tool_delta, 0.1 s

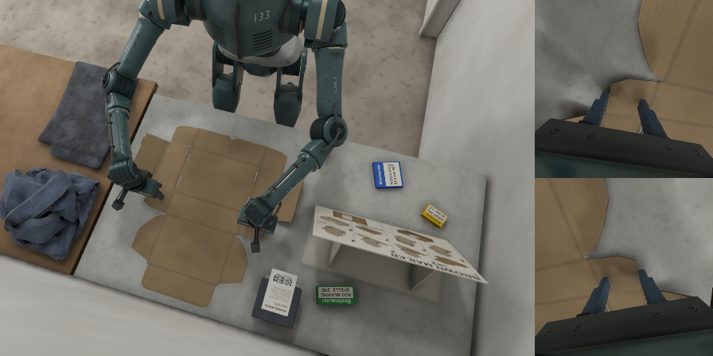R -396 1125 340, 7 100 -1, -95 6 30, 51. L -54 1126 233, -7 100 2, -95 -7 29, 51. Base. Camera 1951, -2 94 33, 100 2 0

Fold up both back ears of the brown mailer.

R499495485504500500499 L500506484496500501499
